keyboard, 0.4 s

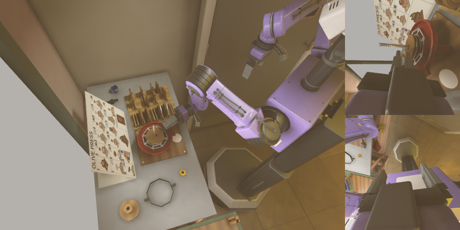R 351 653 626, 0 100 0, 70 0 71, 94. L -14 938 506, -82 21 -54, 18 98 12, 12. Base. Camera 1085, 2 86 52, 100 -2 0

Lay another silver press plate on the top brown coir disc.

L> a8 f21 s5
